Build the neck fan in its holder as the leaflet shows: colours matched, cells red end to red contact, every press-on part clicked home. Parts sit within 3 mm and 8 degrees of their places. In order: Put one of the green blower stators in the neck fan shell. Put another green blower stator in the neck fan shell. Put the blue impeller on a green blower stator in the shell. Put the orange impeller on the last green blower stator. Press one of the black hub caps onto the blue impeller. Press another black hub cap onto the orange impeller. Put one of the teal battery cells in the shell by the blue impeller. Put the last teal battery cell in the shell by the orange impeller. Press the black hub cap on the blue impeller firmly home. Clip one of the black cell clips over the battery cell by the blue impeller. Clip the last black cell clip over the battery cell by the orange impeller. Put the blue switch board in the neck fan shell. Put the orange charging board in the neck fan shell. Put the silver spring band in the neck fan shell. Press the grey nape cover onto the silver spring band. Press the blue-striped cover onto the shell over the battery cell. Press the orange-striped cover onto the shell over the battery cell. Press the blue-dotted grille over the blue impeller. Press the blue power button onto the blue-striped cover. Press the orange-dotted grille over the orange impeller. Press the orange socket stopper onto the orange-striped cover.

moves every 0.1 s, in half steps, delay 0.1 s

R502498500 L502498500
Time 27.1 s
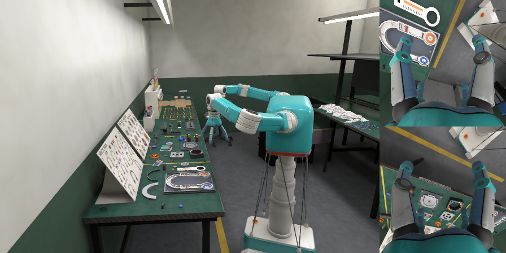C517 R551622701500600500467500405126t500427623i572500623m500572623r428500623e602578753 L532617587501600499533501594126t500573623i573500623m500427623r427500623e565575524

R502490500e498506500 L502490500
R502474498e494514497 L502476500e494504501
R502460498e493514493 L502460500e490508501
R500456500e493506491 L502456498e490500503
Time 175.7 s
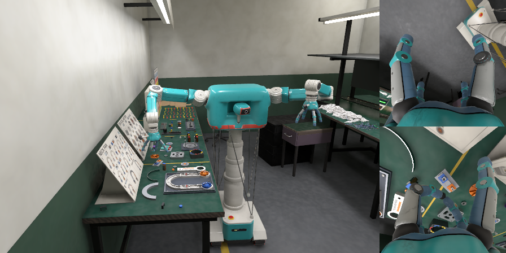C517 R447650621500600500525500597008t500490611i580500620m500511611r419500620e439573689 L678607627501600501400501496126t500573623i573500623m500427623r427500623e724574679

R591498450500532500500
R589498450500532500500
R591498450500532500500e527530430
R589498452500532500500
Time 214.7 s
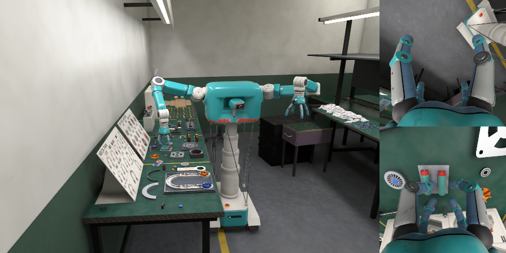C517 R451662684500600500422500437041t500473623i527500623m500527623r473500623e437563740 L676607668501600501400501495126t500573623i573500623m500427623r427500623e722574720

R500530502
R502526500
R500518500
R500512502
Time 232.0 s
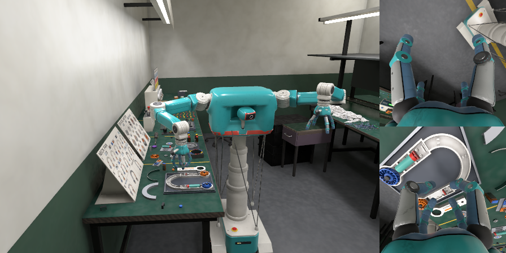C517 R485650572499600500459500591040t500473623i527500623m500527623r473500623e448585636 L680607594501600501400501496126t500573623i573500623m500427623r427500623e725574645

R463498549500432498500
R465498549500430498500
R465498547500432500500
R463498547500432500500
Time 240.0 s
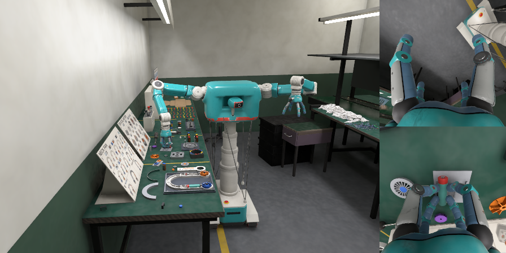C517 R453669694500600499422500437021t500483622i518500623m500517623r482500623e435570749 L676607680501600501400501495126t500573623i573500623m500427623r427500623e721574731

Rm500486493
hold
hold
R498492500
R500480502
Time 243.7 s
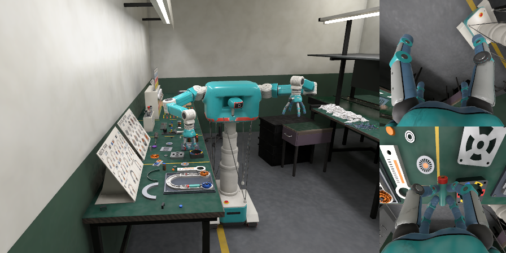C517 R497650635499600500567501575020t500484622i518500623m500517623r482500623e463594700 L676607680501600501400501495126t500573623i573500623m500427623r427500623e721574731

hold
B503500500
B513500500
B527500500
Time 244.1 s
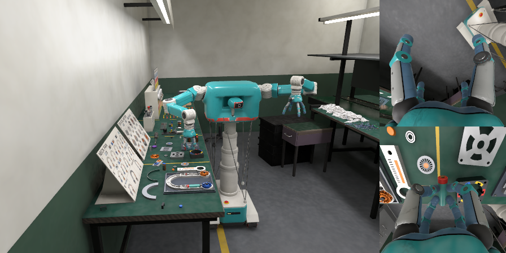C517 R497649633499600499566501575020t500484622i518500623m500517623r482500623e463594697 L676607678501600500400501495126t500573623i573500623m500427623r427500623e722574729

B539500500
R501502494502500500500 B549500500
B557500500
B561500500
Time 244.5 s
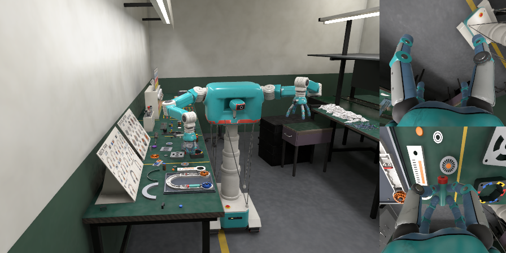C517 R498650612499600500566500575020t500484622i518500623m500517623r482500623e464594677 L677607657501600501400501495126t500573623i573500623m500427623r427500623e722574708

B560500500
B557500500
B549500500
B539500500
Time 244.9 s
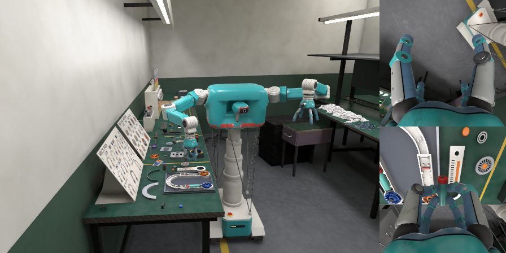C517 R499650588499600500566500575020t500484622i518500623m500517623r482500623e465594653 L678607633501600501400501495126t500573623i573500623m500427623r427500623e724574685

B526500501
hold
hold
hold
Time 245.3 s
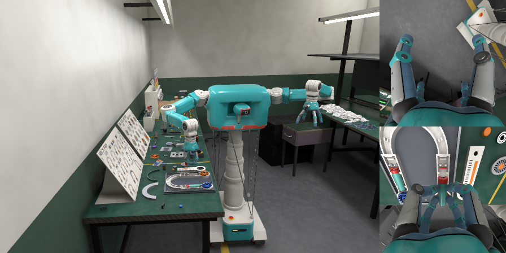C517 R499650582499600500566500575020t500484622i518500623m500517623r482500623e465594647 L678607627501600501400501495126t500573623i573500623m500427623r427500623e724574678

hold
hold
hold
hold
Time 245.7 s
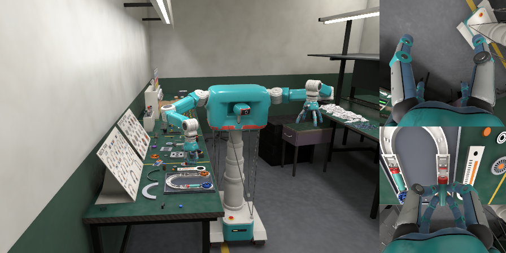C517 R499650582499600500566500575020t500484622i518500623m500517623r482500623e465594646 L678607627501600501400501495126t500573623i573500623m500427623r427500623e724574678

hold
hold
R502506502 B500500500
R504516502
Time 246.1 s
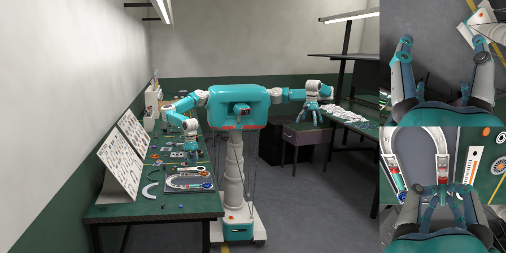C517 R499651582499600500566500575020t500484622i518500623m500517623r482500623e465594647 L678607627501600501400501495126t500573623i573500623m500427623r427500623e724574678

R506528503
R506536501
R504532500500500498500
R502522502
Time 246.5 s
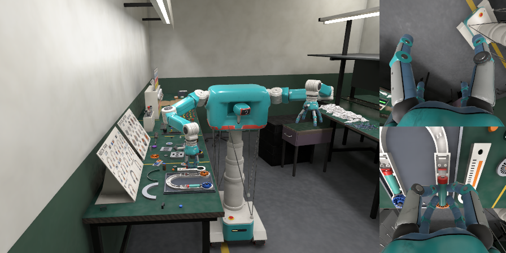C517 R500658582500600501566500575020t500484622i518500623m500517623r482500623e466598646 L678607627501600501400501495126t500573623i573500623m500427623r427500623e724574678

R500512502
R500506502
R500502502
hold
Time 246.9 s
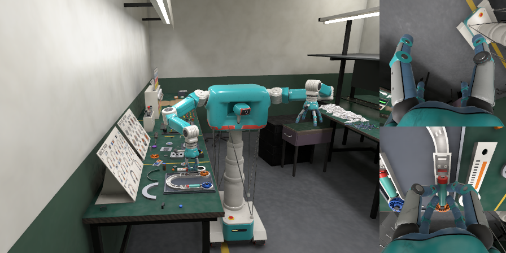C517 R500660582500600500566500575020t500484622i518500623m500517623r482500623e467599647 L678607627501600501400501495126t500573623i573500623m500427623r427500623e724574678

hold
hold
hold
R502504500499498510500
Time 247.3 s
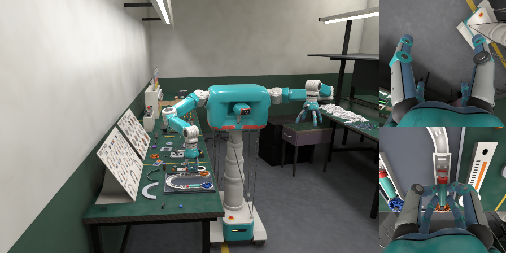C517 R500661582500600500566500575020t500484622i518500623m500517623r482500623e467599647 L678607627501600501400501495126t500573623i573500623m500427623r427500623e724574678

R502510500500498518500
R502512500500500516500
R500512500499500512500
R502508502
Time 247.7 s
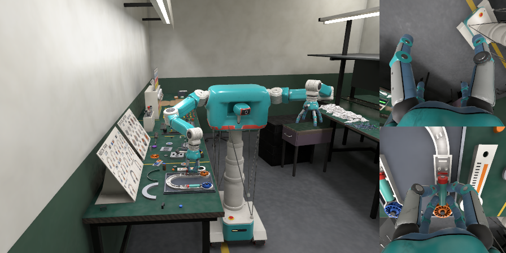C517 R501664582489599500565507576020t500484622i518500623m500517623r482500623e470600644 L678607627501600501400501495126t500573623i573500623m500427623r427500623e724574678

R504502502
R504498502
R504498502500500498500
R502502502501500492500
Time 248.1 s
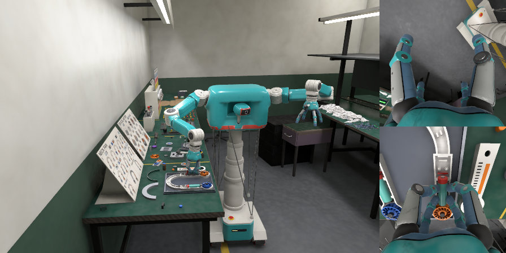C517 R501664582489599500565507576020t500484622i518500623m500517623r482500623e470600644 L678607627501600501400501495126t500573623i573500623m500427623r427500623e724574678

R498506502501500486500
R496506500499500486500
R496504500499500488500
R496506502
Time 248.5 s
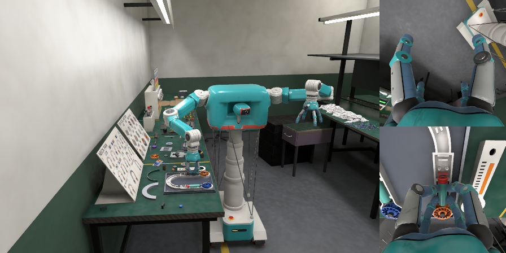C517 R501666582498600501565501576020t500484622i518500623m500517623r482500623e468602646 L678607627501600501400501495126t500573623i573500623m500427623r427500623e724574678

R496506502
hold
hold
hold
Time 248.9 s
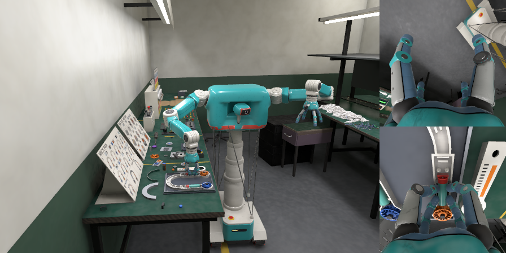C517 R500667582499600501565500576020t500484622i518500623m500517623r482500623e468602646 L678607627501600501400501495126t500573623i573500623m500427623r427500623e724574678

Rt500507498i489500495r513500494
Rt500503499i494500497m500492496r508500496
Rt500496501i502500500m500501499r499500499
Rt500492501i507500500m500507500r494500500
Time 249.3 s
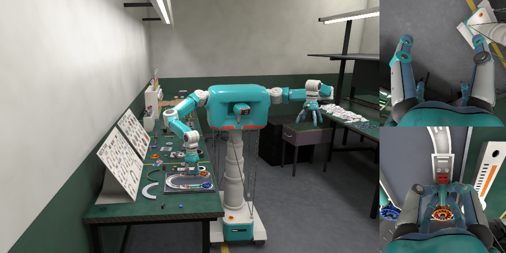C517 R500667582499600501565500576021t500483622i518500622m500518623r481500623e468602646 L678607627501600501400501495126t500573623i573500623m500427623r427500623e724574678

Rt500491501i508500501m500508500r493500500
Ri506500501r494500501
Rt500498500
Rm500501500r499500500
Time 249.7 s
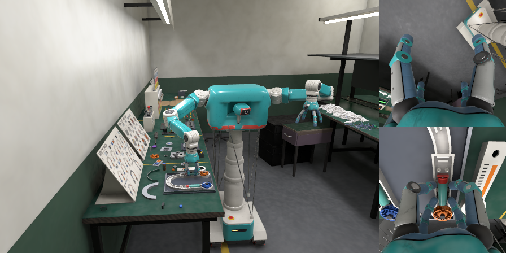C517 R500667582499600501565500576037t500474623i525500623m500525623r476500623e468602646 L678607627501600501400501495126t500573623i573500623m500427623r427500623e724574678

hold
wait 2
R500494502
R500490502
R500482502
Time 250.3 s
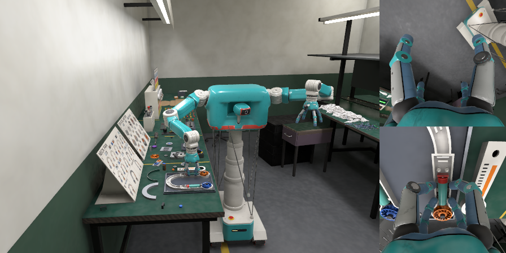C517 R500667582499600501565500576037t500475623i525500623m500525623r475500623e468602646 L678607627501600501400501495126t500573623i573500623m500427623r427500623e724574678

R500474502
R500468502
R500466502
R500472502
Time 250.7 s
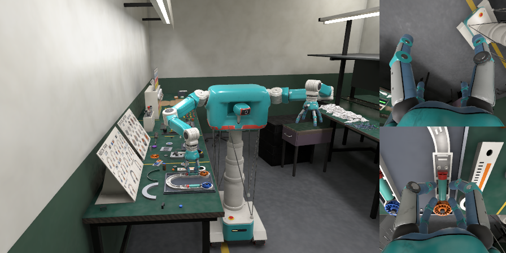C517 R501662582499600501565500576037t500475623i525500623m500525623r475500623e467599646 L678607627501600501400501495126t500573623i573500623m500427623r427500623e724574678

R500478502
R500484502
R500488500
hold
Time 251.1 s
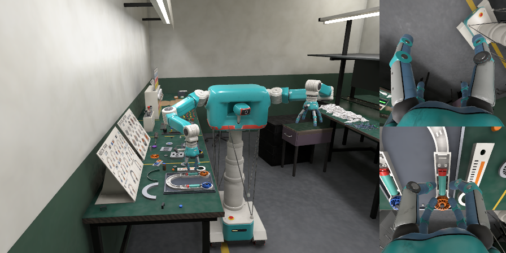C517 R501658582499600501566500576037t500475623i525500623m500525623r475500623e467598646 L678607627501600501400501495126t500573623i573500623m500427623r427500623e724574678

R500496502
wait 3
Rr499500501
Rt500492503i512500503m500508503r490500503
Rt500476505i537500502m500524505r471500504
